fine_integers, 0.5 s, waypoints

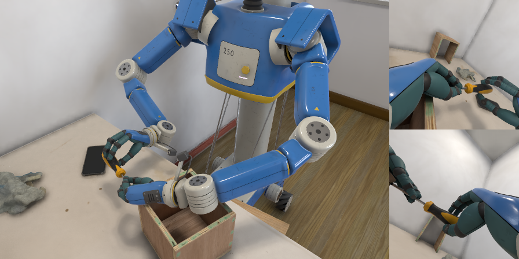R 638 -97 859, 94 -1 -33, 32 -10 94, 31, tips 15 23 124, 24 69 125, 6 70 125. L 669 5 859, -28 -88 -38, -95 31 -2, 0, tips 15 -42 124, 24 -50 125, 6 -53 125. Base. Camera 1004 483 1443, -64 -49 -59, -61 79 0
63763,-9734,85903,15420,13797,10866,3149,1542,2271,12446,2395,6860,12545,648,6979,12499,66923,549,85936,11974,-16727,8209,0,1491,-4220,12383,2359,-5034,12518,572,-5289,12537,0,0,0

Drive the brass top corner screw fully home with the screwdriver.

63974,-9674,85797,15436,13807,10848,1115,1618,3952,12075,2313,5815,12377,650,6082,12326,66828,525,85241,11806,-16311,8269,0,1611,-4665,12188,2306,-4737,12434,566,-4985,12389,13,11,2
